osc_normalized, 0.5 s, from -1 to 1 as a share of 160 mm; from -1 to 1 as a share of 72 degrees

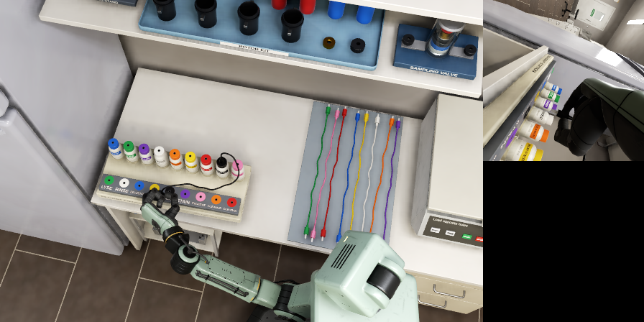R 441 522 892, 96 -11 -24, 14 98 11, 1, tips 23 41 127, 25 67 129, 8 54 76, -14 51 67. Base. Camera -177 210 2530, 41 4 -91, 6 -100 -2

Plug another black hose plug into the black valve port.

[0.157, -0.017, -0.247, -0.019, 0.002, 0.006, 1.00, 0.000, 0.000, 0.000, 0.000, 0.000, 0.000, 0.000, 0.000, 0.000, 0.000, 0.000, 0.000, 0.000, 0.000, 0.000]
